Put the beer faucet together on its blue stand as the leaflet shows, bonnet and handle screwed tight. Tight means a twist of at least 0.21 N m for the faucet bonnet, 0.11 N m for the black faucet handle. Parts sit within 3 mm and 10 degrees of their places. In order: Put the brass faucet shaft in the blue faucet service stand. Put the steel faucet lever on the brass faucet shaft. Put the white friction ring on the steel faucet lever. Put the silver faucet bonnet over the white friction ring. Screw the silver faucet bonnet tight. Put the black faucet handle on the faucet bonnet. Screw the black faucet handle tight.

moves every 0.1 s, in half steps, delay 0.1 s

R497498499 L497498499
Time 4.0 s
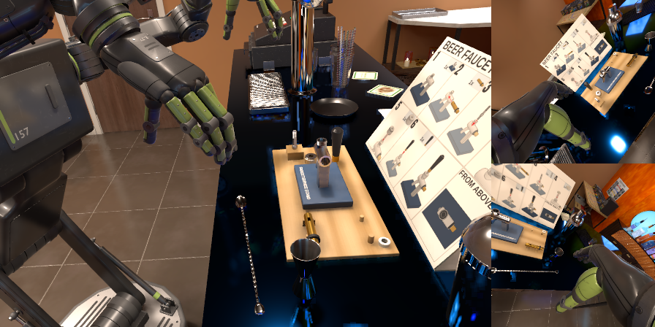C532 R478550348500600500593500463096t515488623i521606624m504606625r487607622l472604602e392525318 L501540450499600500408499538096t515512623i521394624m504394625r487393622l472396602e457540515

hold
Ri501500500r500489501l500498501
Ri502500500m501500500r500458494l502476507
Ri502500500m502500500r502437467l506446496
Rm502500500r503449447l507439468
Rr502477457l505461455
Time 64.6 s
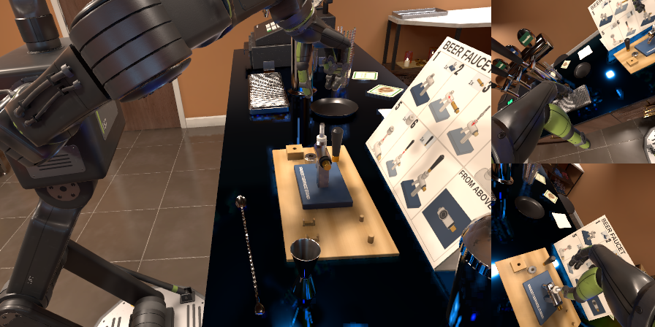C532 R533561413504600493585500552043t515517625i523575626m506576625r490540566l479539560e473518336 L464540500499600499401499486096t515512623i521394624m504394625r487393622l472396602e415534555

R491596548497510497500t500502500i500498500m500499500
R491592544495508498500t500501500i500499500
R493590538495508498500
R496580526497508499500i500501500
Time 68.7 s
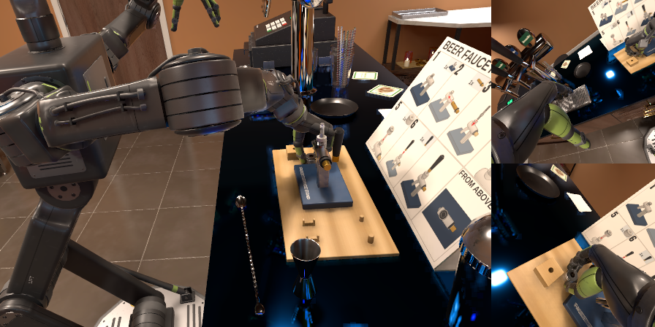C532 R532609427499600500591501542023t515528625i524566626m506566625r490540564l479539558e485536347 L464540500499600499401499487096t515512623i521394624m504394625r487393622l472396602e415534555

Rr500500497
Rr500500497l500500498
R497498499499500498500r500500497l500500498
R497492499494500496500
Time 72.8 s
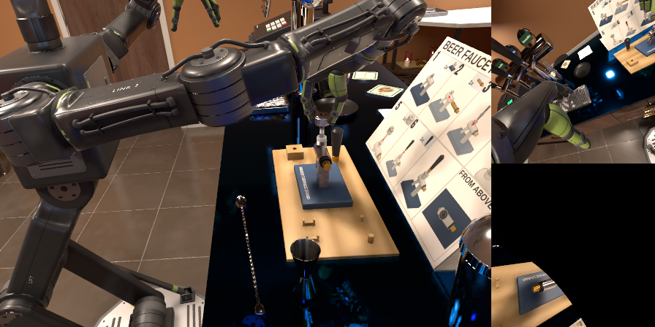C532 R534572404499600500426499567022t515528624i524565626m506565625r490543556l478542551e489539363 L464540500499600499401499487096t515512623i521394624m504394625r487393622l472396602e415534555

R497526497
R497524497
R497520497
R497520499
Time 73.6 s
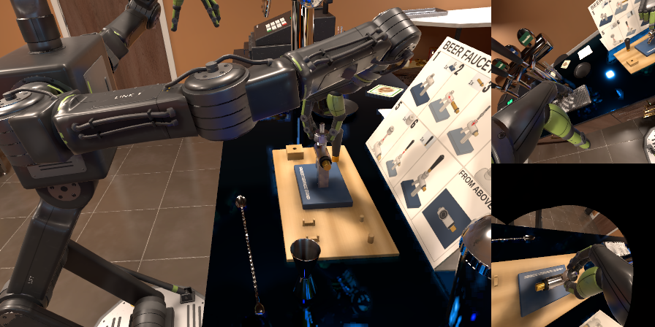C532 R534581405499600500426499568022t515528624i524565626m506565625r490543556l478542551e489543360 L464540500499600499401499487096t515512623i521394624m504394625r487393622l472396602e415534555

hold
R497500497499520498500t502517495i498490497m501494497
R495500498498546496500t502518495
R494500496501576497500t503519495e471498397
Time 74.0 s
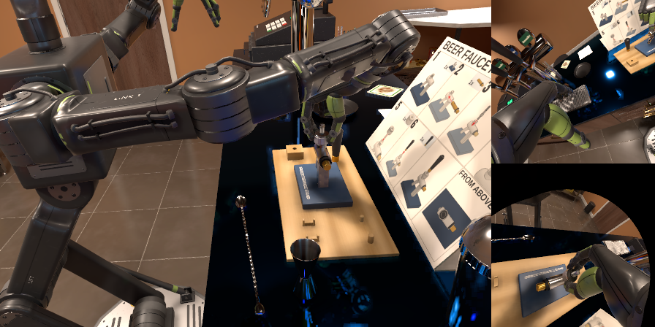C532 R534582405499600500430500572022t515528624i524565625m506564625r490543556l478542551e488544357 L464540500499600499401499487096t515512623i521394624m504394625r487393622l472396602e415534555

R494500496501600497500
R494500496502610499500
R495500498502610499500
R496500500502598499500e460472441
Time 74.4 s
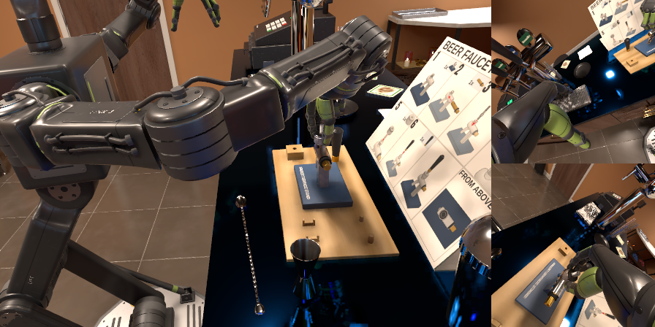C532 R533582404501600499491501600022t513528624i524564625m507565624r490543556l478542551e480543335 L464540499499600499401499487096t515512623i521394624m504394625r487393622l472396602e415534555

R496500500502590499500e466452463
R498500501502584499500t506518495i498490497m500492498
R498500501500584500500
R496500502500582500500
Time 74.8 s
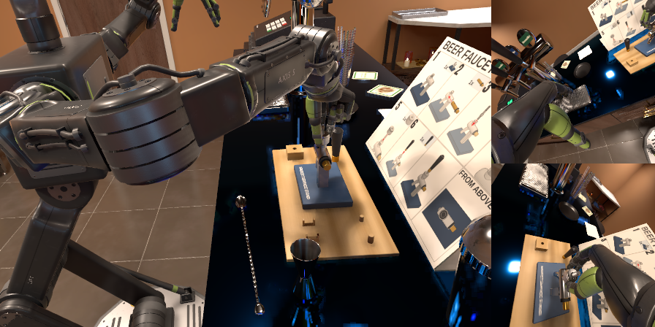C532 R533582404500600500557500582022t513528624i524564625m507566625r490543556l478542551e473535325 L464540499499600499401499487096t515512623i521394624m504394625r487393622l472396602e415534555

R496500502500584500500e499454522
R496500502500586500500e515476533
R498500501498590501500t507518495e527492545
R498500501498600501500
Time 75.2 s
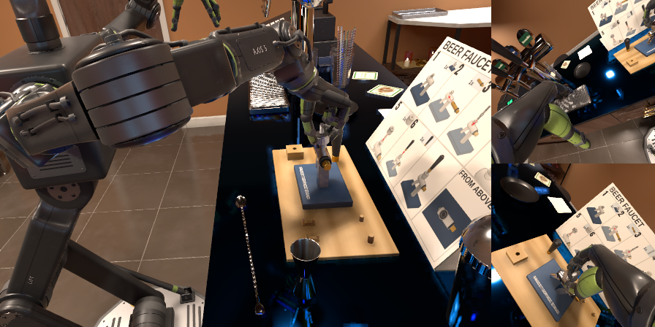C532 R533582404500600500594500534022t514529624i524565625m507566625r490543556l478542551e473527328 L464540499499600499401499487096t515512623i521394624m504394625r487393622l472396602e415534555

R498500501498610501500
R499500503497616499500e536474604
R499500503497614499500e530474611
R500500500498614501500
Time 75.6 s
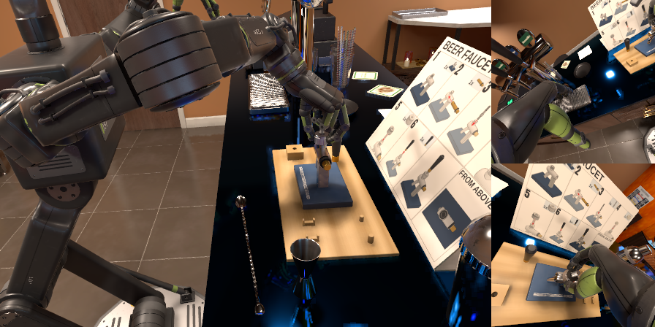C532 R533582404499600501590501457022t516528625i524565625m507565625r490543556l478542551e479523345 L464540499499600499401499487096t515512623i521394624m504394625r487393622l472396602e415534555

R500500500498614501500e523500608
R500500500498614501500e513498611
R499500498498614501500e511510602
R499500498498606501500
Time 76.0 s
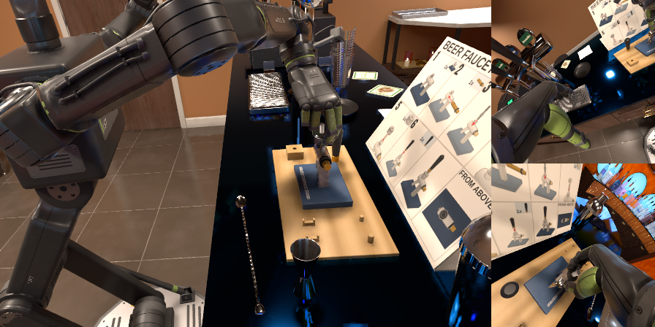C532 R533582404500600500527501404022t516528625i524565625m507565625r490543556l478542551e483521367 L464540500499600499401499486096t515512623i521394624m504394625r487393622l472396602e415534555

R498502496498594501500e508528575
R498500496500574500500e498510569
R499498498500542500500
Rt503518495
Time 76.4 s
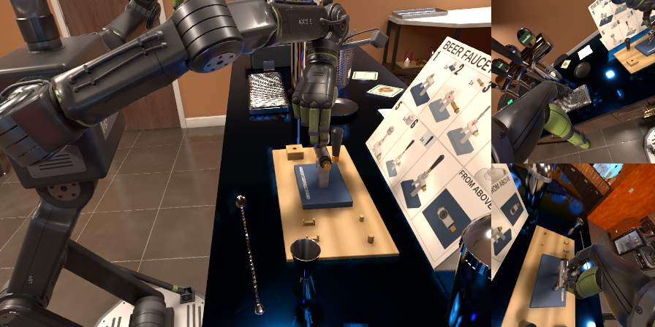C532 R533582405500600500459500409022t517528625i524565625m507565625r490543556l478542551e484525382 L464540500499600499401499486096t515512623i521394624m504394625r487393622l472396602e415534555

hold
hold
R498500496500480500500t502511497i499493498m500496498
R500500496500456500500t500502500i500499500m500499500e490470483
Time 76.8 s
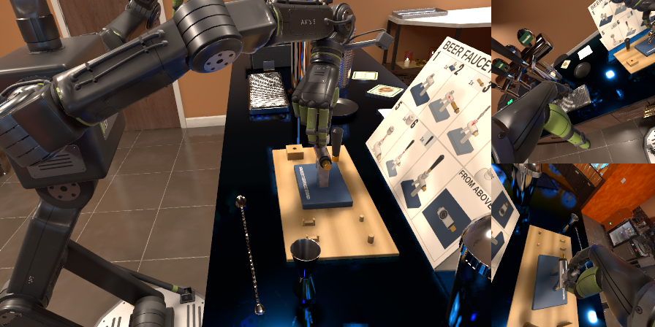C532 R533582405500600500454500411022t516528625i524565625m507565625r490543556l478542551e484526384 L464540500499600499401499487096t515512623i521394624m504394625r487393622l472396602e415534555

R500500496500424500500t500498500i500502500m500502500
R500502496500396500500t500496500i500504500m500504500
R499500498500384500500t500496500i500505500m500505500e484460420
R498496501500382500500m500503500
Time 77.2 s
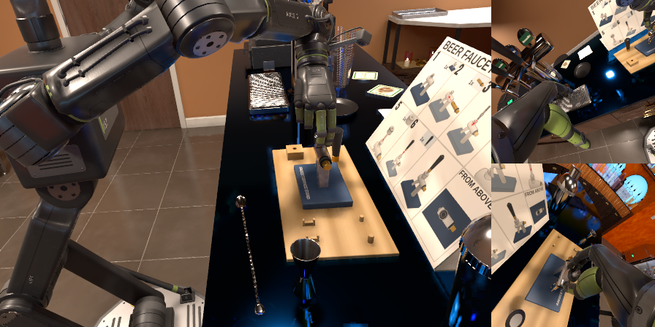C532 R534583404500600500506500400027t517525625i524567626m507567625r490543556l478542551e482517375 L464540500499600499401499487096t515512623i521394624m504394625r487393622l472396602e415534555

R496494502502382499500r500498502l500499502
R496496500502382499500t499500499r500499503l500499503e473486400
R495498498500382500500r500498507l501498506
R495498498500384500500l500499504
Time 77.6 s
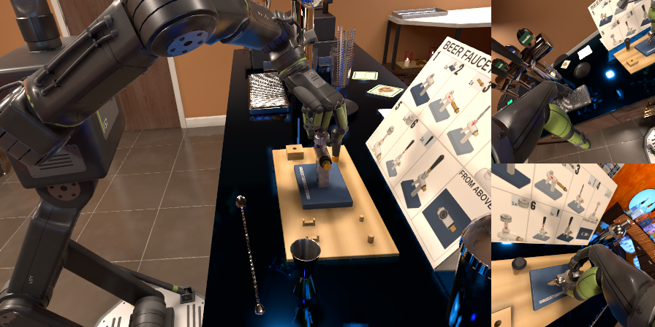C532 R534583405500600500582500442033t516523625i524571626m507570625r490541557l478541552e477512354 L464540500499600499401499487096t515512623i521394624m504394625r487393622l472396602e415534555

R497498497500394500500t499500500e475530406
R498500496500402500500r500500502l500500502
R498498496502410499500r500500502
R498498496503416501500r500500502
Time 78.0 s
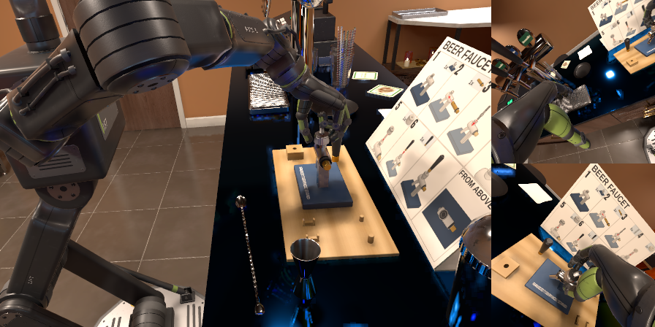C532 R533583405500600499598501520032t515523624i524571626m507570625r490540563l478540557e472518334 L464540499499600499401499487096t515512623i521394624m504394625r487393622l472396602e415534555

R500500496501422502500r500500502l501500501
R500500496500422500500
R498500496500422500500l500500501
R498500496500422500500
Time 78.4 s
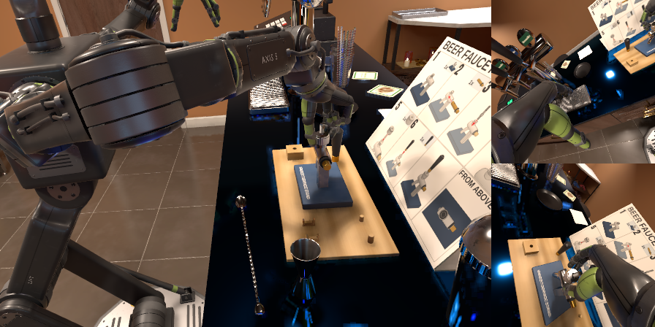C532 R533583405500600499568501573032t515523624i524571626m507570625r490540565l479540558e471528326 L464540499499600499401499486096t515512623i521394624m504394625r487393622l472396602e415534555

R498498496501416502500l500499501
R498498496500408500500
R497500499500400500500e544530564
R497500499500392500500
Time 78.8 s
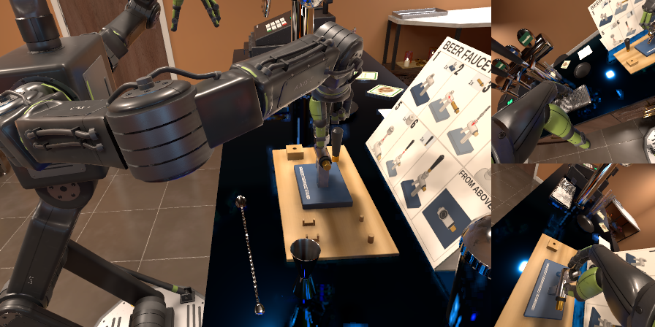C532 R533582404500600499512501599032t515523624i524571626m507570625r490540566l478539559e477539330 L464540499499600499401499486096t515512623i521394624m504394625r487393622l472396602e415534555

R498498501500384500500
R498498501500384500500e545506640
R497498499498392501500
R496494500497434499500
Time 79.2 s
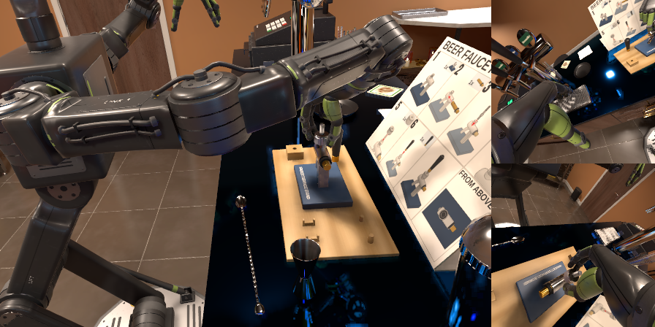C532 R533583404500600501435499576032t515523624i524571626m507570625r490540566l478539560e487542353 L464540499499600500401499486096t515512623i521394624m504394625r487393622l472396602e415534555

R495496498497476499500
hold
hold
hold
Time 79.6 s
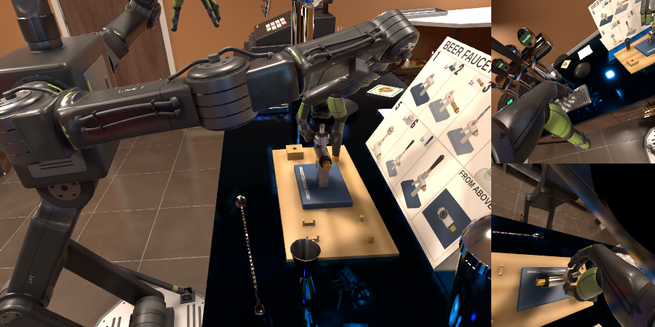C532 R533582404500600501415500553033t515523624i524571626m507570625r490540566l478539560e489542364 L464540500499600499401499486096t515512623i521394624m504394625r487393622l472396602e415534555

hold
R498498501500506500500t500505500i500494500m500496500
R497498499500514500500
R497498497500524500500t500505500i499494500m500496500
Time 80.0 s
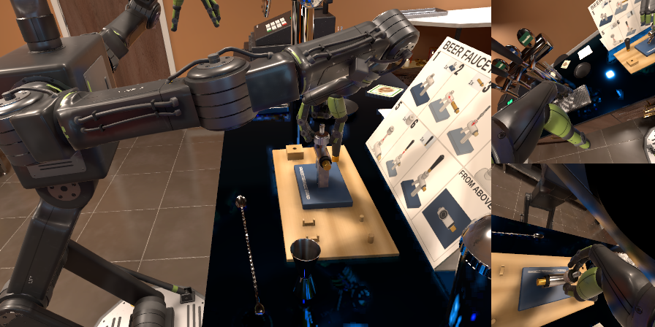C532 R533582404500600500416500555031t515524624i524570626m507569625r490540566l478539560e489542364 L464540500499600499401499487096t515512623i521394624m504394625r487393622l472396602e415534555

R497500497500538500500t500502499i499499499m499500500
R498500496499570498500t501507498i499497499m500498499r500500499l501500499e479494411
R498498496499600498500t502513497i499495498m500496498r500500497l501500497
R497496497502614499500t502516496i499492498m500494498e452486379
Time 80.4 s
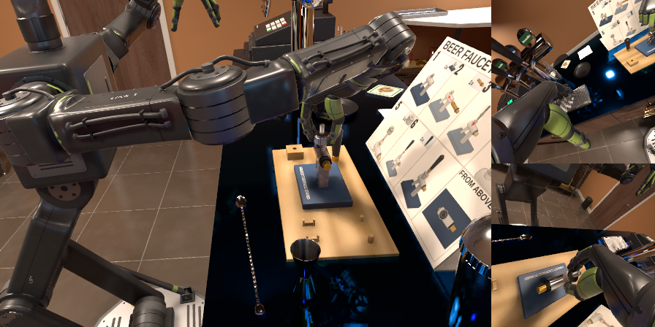C532 R533583404500600499438501579025t514526624i524566625m506566625r490540566l479539559e487542352 L464540500499600499401499487096t515512623i521394624m504394625r487393622l472396602e415534555

R497496499504618498500r500500497l501500497
R496496500504608498500t503515496i499491498m499492498r500500497l501501497
R496496502502596499500e460462450
R498496501502590499500m500492497r500500497l500500498e466442474
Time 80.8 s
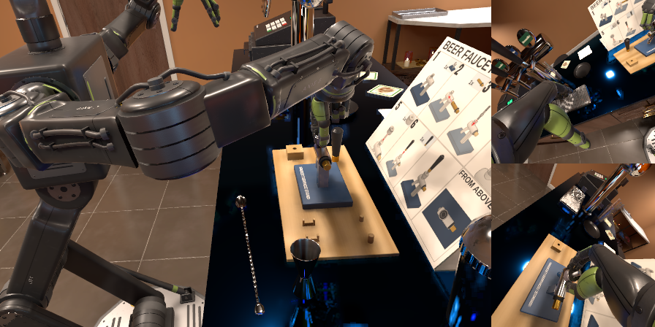C532 R533583404500600499516501599022t514528624i524565625m506566625r490540562l479539555e477538330 L464540499499600499401499487096t515512623i521394624m504394625r487393622l472396602e415534555

R498496501501584497500r500500497l500500498
R496496502501578497500
R496496502500576500500e490444522
R498496501500578500500r499501498l500501499e499454531
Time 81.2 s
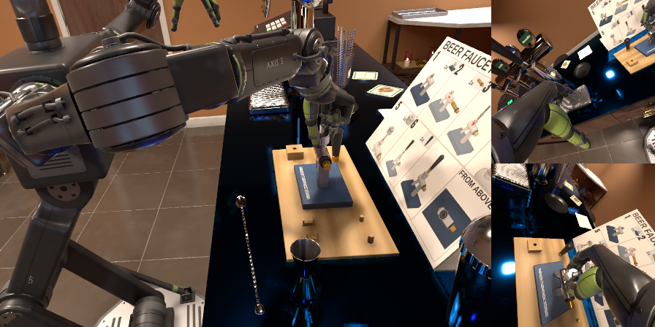C532 R533583404500600500572500570022t514528624i524565625m506566625r491540558l479540553e471526326 L464540499499600499401499487096t515512623i521394624m504394625r487393622l472396602e415534555

R498496501499580498500e514486531
R498496501497586499500e526502539
R500496500497596499500t504515496i498491497r500502499l500501499
R500496500497608499500
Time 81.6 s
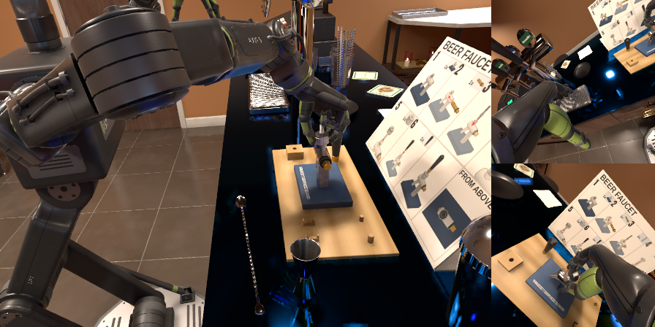C532 R533583404499600500599501517022t514528624i524565625m506566625r490541557l479541552e473521333 L464540499499600499401499487096t515512623i521394624m504394625r487393622l472396602e415534555

R500496500497616499500e532472606
R500496500497618499500
R499496498497620499500e528496615
R499496498498620501500e523508610
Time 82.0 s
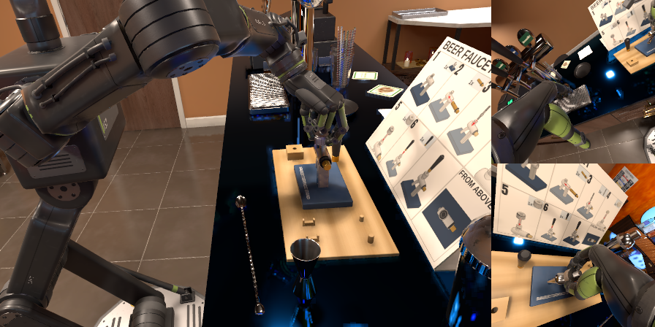C532 R533583404499600501579501438022t514528624i524565625m506566625r490542556l478541551e479517352 L464540500499600499401499487096t515512623i521394624m504394625r487393622l472396602e415534555

R500496496498620501500
R498496496498618501500
R498496496498606501500e515542577
R498498495498596501500e505530574
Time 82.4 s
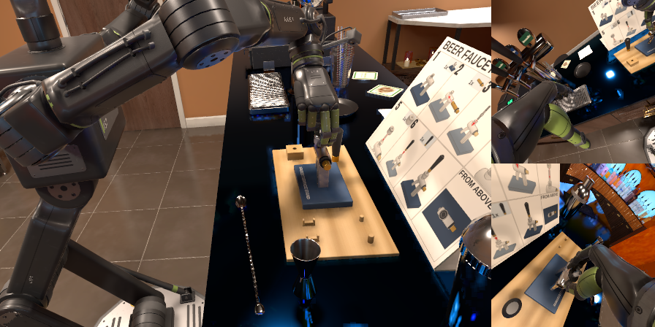C532 R534583404500600501502501400022t515528624i524565625m506565625r490542556l478541551e484522372 L464540500499600499401499486096t515512623i521394624m504394625r487393622l472396602e415534555

R498496495499568498500e500514559
R498496496499530498500
R498496496500506500500
hold
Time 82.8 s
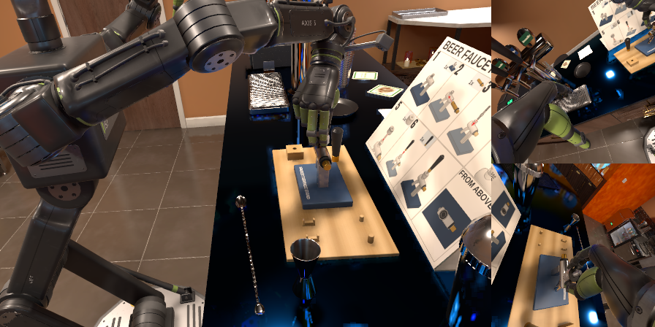C532 R534583404500600500454500411022t514528624i524565625m506565625r490542556l478541551e484526383 L464540500499600499401499486096t515512623i521394624m504394625r487393622l472396602e415534555

Rt503515496i499492498
R497496497500488500500t502507498i500496499m500497499
R497496497500468500500t500499500i500501500m500501500
R499496498500438500500t499497500i500502500m500502500e487462477
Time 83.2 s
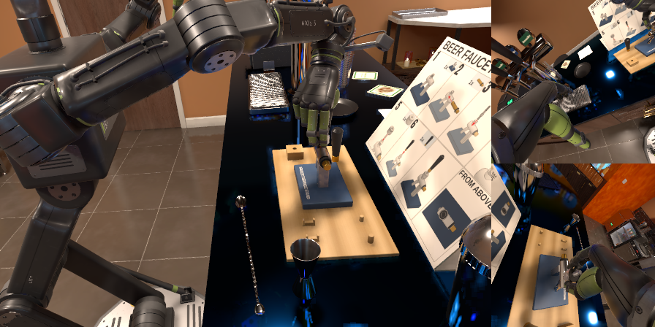C532 R534583404500600500457500410022t515528624i524565625m506565625r490542556l478541551e484525383 L464540500499600499401499487096t515512623i521394624m504394625r487393622l472396602e415534555

R499496498500408500500t499497500i500504500m500504500
R497498499500388500500i500503500e484458426
R496498500500382500500m500501500
R497498499502380499500t500499500i500501500m500501500r500498502l500499502
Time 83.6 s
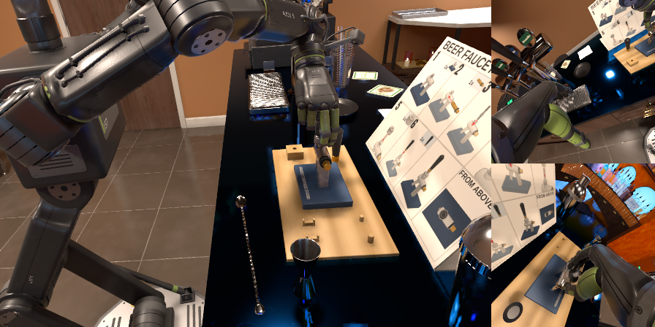C532 R534583404499600500518500402029t515524624i524568625m506569625r490542556l478541551e481516372 L464540500499600499401499487096t515512623i521394624m504394625r487393622l472396602e415534555

R496498500500382500500i500501500r500498506l501498505e475484401
R496498500500384500500l500499504
R496498500500384500500e472512394
R497498497501388502500r500500502l500500502
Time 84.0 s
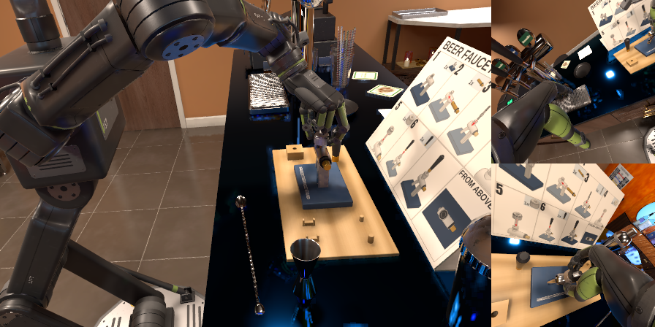C532 R533583405500600499588500453031t515524624i524570625m506570625r490540561l479540555e476513351 L464540500499600499401499487096t515512623i521394624m504394625r487393622l472396602e415534555

R497500497501394502500r500500502e476534412
R498500496502402499500r500500502
R498500496502414499500r500500502l500500502
R500500496503422501500r500500502
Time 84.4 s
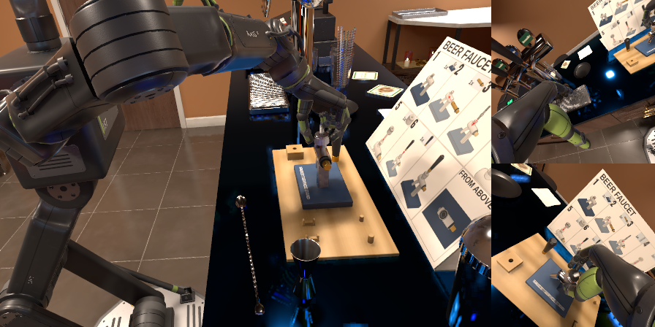C532 R533583405500600499595500531031t515523624i524570625m506570625r490540564l478540557e471519332 L464540499499600499401499487096t515512623i521394624m504394625r487393622l472396602e415534555

R498500496501424502500r500500502
R498500496501424502500l501500501
R498500496500422500500
R498500496500418500500
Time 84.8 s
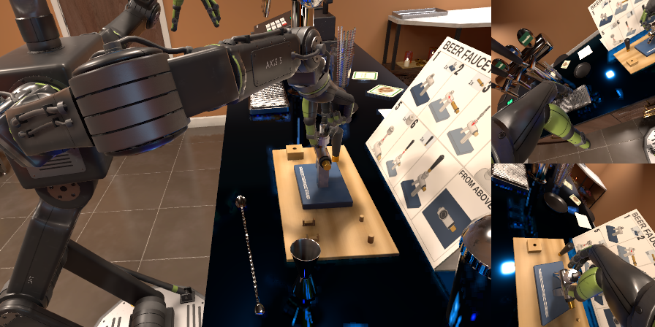C532 R533583405500600499562501578031t515523624i524570625m506570625r490540566l478540559e472530326 L464540499499600499401499486096t515512623i521394624m504394625r487393622l472396602e415534555

R498500496500410500500l500499501
R498500496500404500500
R499498498500396500500e546524578
R497498499500386500500
